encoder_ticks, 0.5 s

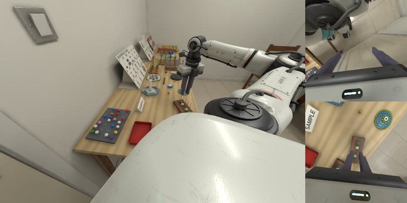R joints 81 119 -75 103 -84 95 26, 205 -619 131, 1 0 -100, -66 -75 0, 24. L joints 20 117 29 136 -35 101 -126, 195 285 290, 0 0 -100, 0 100 0, 128. Torso joints 286. Base. Head -60 39. Camera 113 -74 486, 39 -67 -63, -87 -50 0
2970,3400,1195,3219,1089,3134,2346,24,2281,3375,2379,3596,1651,3198,616,128,286,0,0,2048,1367,2496

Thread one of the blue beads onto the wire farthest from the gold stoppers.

2959,3286,1237,3314,1099,3154,2550,24,2281,3371,2376,3601,1647,3195,618,128,289,0,0,2048,1367,2497
